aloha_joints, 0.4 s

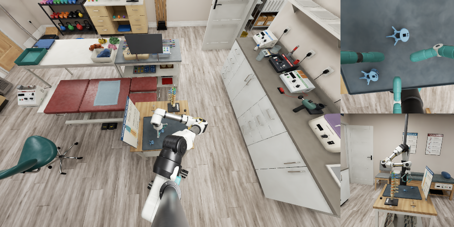R joints -35 44 27 127 -133 99 20, 237 -404 917, 1 -6 -100, -98 20 -2, 47, tips 0 -30 168, 26 15 167, -26 15 168. Torso joints 524. Base. Head -69 61. Camera -6 -72 2030, 17 -44 -88, -94 -35 0
[-0.605, 0.767, 0.469, 2.219, -2.320, 1.734, 0.354, 0.27, 0.000, -0.030, 0.168, 0.026, 0.015, 0.167, -0.026, 0.015, 0.168, 0.524, 0.000, 0.000, 0.000, -1.208, 1.072]

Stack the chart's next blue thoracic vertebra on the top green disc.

[-0.377, 0.673, 0.103, 2.138, -2.495, 1.708, 0.656, 0.27, 0.000, -0.030, 0.167, 0.026, 0.015, 0.167, -0.025, 0.014, 0.168, 0.524, 0.000, 0.000, 0.000, -1.209, 1.072]
